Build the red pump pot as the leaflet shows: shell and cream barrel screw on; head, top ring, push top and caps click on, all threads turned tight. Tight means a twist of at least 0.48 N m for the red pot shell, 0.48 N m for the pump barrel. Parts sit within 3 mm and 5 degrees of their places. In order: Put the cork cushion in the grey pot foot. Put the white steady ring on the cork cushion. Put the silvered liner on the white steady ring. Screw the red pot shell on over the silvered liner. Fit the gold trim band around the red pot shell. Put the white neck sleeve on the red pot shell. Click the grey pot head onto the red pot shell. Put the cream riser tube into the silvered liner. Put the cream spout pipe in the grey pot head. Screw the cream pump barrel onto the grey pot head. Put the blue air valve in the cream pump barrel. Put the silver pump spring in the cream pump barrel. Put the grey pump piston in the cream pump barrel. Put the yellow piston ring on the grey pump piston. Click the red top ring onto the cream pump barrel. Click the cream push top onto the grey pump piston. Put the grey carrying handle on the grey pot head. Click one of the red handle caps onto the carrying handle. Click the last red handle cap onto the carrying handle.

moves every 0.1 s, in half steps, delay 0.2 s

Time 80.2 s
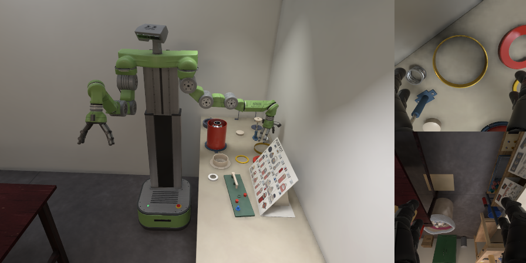C529 R379665513497591459600502497126t518426647i518574647m482574647r482426647e384659597 L636742659500600500440500420126t518590637i518411637m482410637r482589637e560668654

R497544503e501544499 L497542503e501546499
R497540503e500542500 L497540503e501544499
R497534503e501536499 L497532503e501540499
R499524501e501526499 L499522501e501532499
Re501514499 L497510500
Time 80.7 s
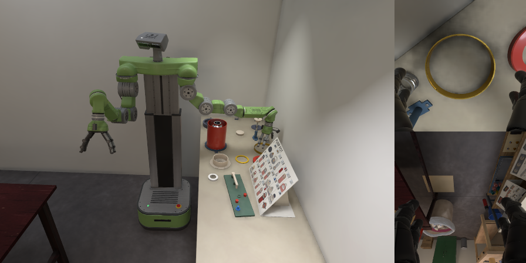C529 R379676513497591459600502497126t518426647i518574647m482574647r482426647e384670596 L636753659500600500440500420126t518590637i518411637m482410637r482589637e560680654

R497502503
hold
L497500503
hold
hold
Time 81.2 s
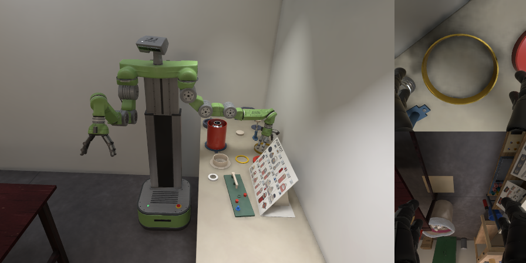C529 R379678513497591459600502498126t518426647i518574647m482574647r482426647e384672596 L636755659500600500440500420126t518590637i518411637m482410637r482589637e560682654

L497514503500498500500
L497534503501498501500
L496544502
L499540501
L499524501
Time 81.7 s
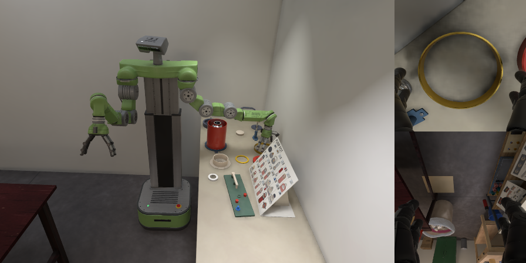C529 R379679513497591459600502497126t518426647i518574647m482574647r482426647e384672596 L636761659499600500441500420126t518590637i518411637m482410637r482589637e561683654

L499508501
hold
Lt500498501i500502501m500502501r500498501
Lt500494504i500506504m500505504r500495504
Lm500505504
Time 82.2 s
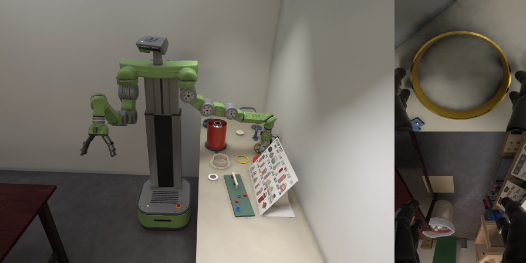C529 R379679513497591459600502497126t518426647i518574647m482574647r482426647e384672596 L636765659499600500440500420126t518589637i518411637m482411637r482589637e562684654

Lm500505503r500496503
Lt500496503i500504503m500506504r500494504
Li500504503m500506504r500494504
Lt500497502i500505503r500494503
Lt500499500i500503501m500503501r500497501
Lt500494502i500510504m500511504r500489504
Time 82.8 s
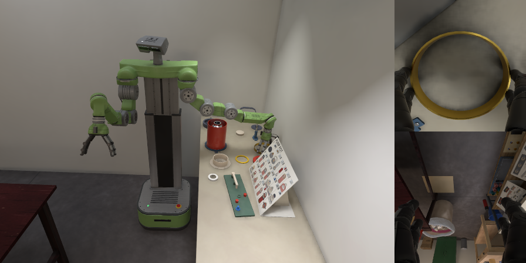C529 R379679513497591459600502497126t518426647i518574647m482574647r482426647e384672596 L636764659499600500440500420126t518583642i518417642m482417642r482583642e562684654

Lt500489504i500519507m500520507r500481507
Lt500486506i500523508m500524508r500476508
Li500522507
Lt500487505i500521507m500522507
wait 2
R499496501 L496498502
R499484501e501486499 L496486502e499490499
R497468503e500468500 L499468501e500470500
